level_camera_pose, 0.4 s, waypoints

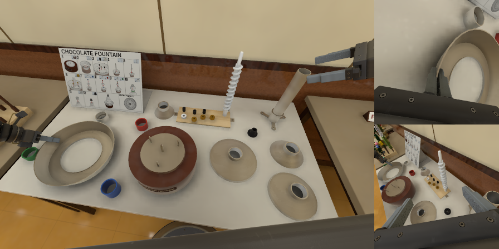R 366 251 401, -66 57 49, 59 0 80, 110. L -602 611 394, 49 81 32, 86 -40 -31, 3. Base. Camera 640, 0 78 62, 100 0 0
R591563350434557549559500580110 L349653349549581532586460469003 B500500500

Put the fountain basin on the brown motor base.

L352639348550581532586460468000
